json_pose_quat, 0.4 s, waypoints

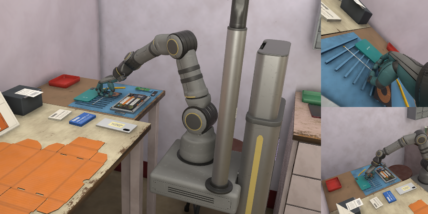R 528 -136 5, 11 9 -99, 99 0 11, 1, tips 15 29 90, 16 50 92, 6 36 61. Base. Camera -214 1134 581, 32 -86 -39, -93 -36 3
{"arm": {"position": [0.528, -0.136, 0.005], "rotation": [0.007, 0.702, 0.708, 0.072], "gripper": 0.001, "thumb": [0.015, 0.029, 0.090], "index": [0.016, 0.050, 0.092], "middle": [0.006, 0.036, 0.061]}, "base": [0.000, 0.000, 0.000]}

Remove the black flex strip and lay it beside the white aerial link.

{"arm": {"position": [0.528, -0.135, 0.017], "gripper": 0.002, "middle": [0.006, 0.036, 0.062]}}
